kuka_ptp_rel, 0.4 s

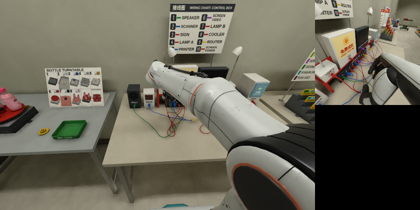R joints -17 -4 106 -64 74 103, 628 28 211, 47 13 -87, 16 -98 -6, 25, tips 24 34 154, 24 99 156, 9 62 105, -14 58 93, -31 56 84. Torso joints 341. Base. Head -3 37. Camera 28 152 622, 80 -4 -60, -5 -100 0

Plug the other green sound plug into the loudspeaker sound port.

PTP_REL {A1 12.85, A2 -0.49, A3 -0.06, A4 4.01, A5 -7.29, A6 -5.27}
GRIP(24.9)
